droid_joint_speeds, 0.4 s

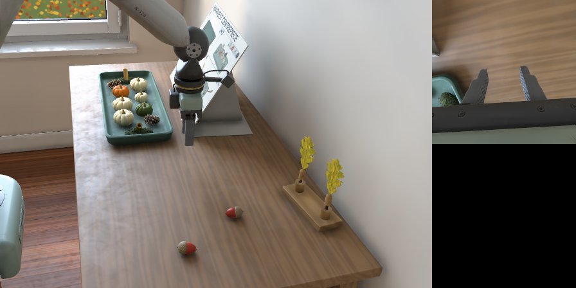R joints 57 29 -28 105 18 50 3, 131 -488 92, 0 0 -100, -99 13 0, 47. Torso joints 390. Camera -767 -252 635, 81 -28 -52, -29 -96 6

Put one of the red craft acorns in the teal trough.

[0.45, 0.10, -0.06, -0.14, 0.07, 0.06, -0.38, 0.57, 0.000]
